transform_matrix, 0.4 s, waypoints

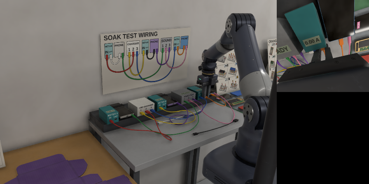R 542 -248 66, 0 0 -100, -1 -100 0, 15. Base. Camera -379 798 591, 78 -51 -35, -54 -84 1
matrix: 1.000 -0.011 0.005 0.542 -0.011 -1.000 0.000 -0.248 0.005 -0.001 -1.000 0.066; gripper: 0.015
base: 0.000 0.000 0.000

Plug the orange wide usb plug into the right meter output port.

matrix: 1.000 -0.010 0.005 0.542 -0.010 -1.000 0.000 -0.248 0.005 0.000 -1.000 0.066; gripper: 0.030
